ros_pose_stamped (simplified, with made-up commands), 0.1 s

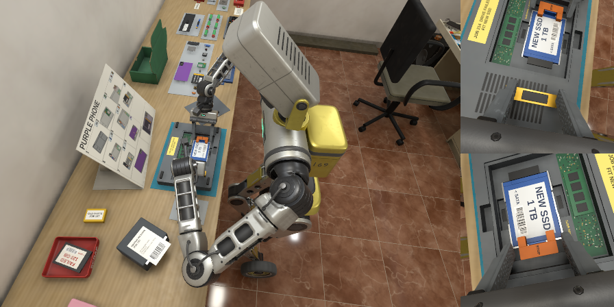R 318 -195 33, 5 52 -85, 100 -9 0, 64. L 336 -15 80, -5 -56 -83, -100 9 0, 54. Base. Camera 236 531 951, -4 -58 -82, -100 -2 6
right_pose: {position: {x: 0.3177, y: -0.1953, z: 0.0332}, orientation: {x: -0.711, y: -0.649, z: -0.198, w: 0.182}}
right_gripper: {position: 0.0641}
left_pose: {position: {x: 0.3357, y: -0.0147, z: 0.0801}, orientation: {x: 0.646, y: -0.705, z: 0.195, w: 0.216}}
left_gripper: {position: 0.0535}
base: {forward: 0.0000, left: 0.0000, turn_left: 0.000}

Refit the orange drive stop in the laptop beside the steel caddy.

right_pose: {position: {x: 0.3178, y: -0.1954, z: 0.0334}, orientation: {x: -0.711, y: -0.649, z: -0.198, w: 0.182}}
left_pose: {position: {x: 0.3357, y: -0.0147, z: 0.0761}, orientation: {x: 0.646, y: -0.705, z: 0.195, w: 0.216}}
base: {forward: -0.0002, left: 0.0000, turn_left: 0.000}
